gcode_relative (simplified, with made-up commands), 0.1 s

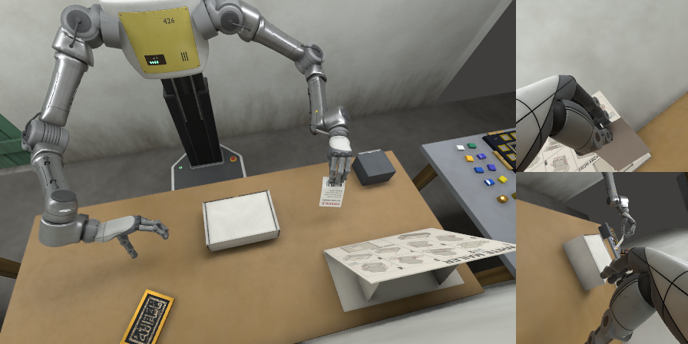R 723 -132 114, 37 39 -85, -33 90 27, 99, tips 9 -7 134, 25 108 136, 7 108 135, -11 109 131. L 655 491 177, 70 -21 -68, -65 20 -73, 0, tips 17 -44 133, 24 -57 135, 7 -56 134, -11 -56 130. Base. Camera 1029 154 877, -54 11 -83, 20 98 0

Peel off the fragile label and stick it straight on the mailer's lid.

T2 G91 G1 X-0.2 Y-0.3 Z0.2
